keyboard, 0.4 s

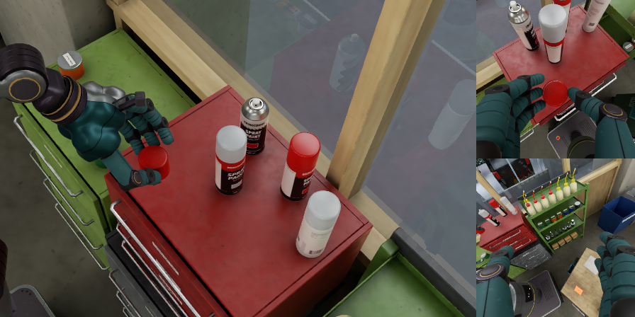R -332 855 -203, 73 60 32, 22 23 -95, 202, tips 0 -119 232, 37 116 235, 0 116 235, -37 116 235. L -141 1077 659, 54 84 6, 9 1 -100, 59, tips 0 44 232, 37 -38 234, 0 -43 235, -37 -38 234. Camera 1225, 4 85 52, 100 -4 0

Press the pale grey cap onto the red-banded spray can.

R> d1 L> d37 r59 w40 q7 x14 thumb 0 -2 0 index 0 -1 0 ring 0 -2 0
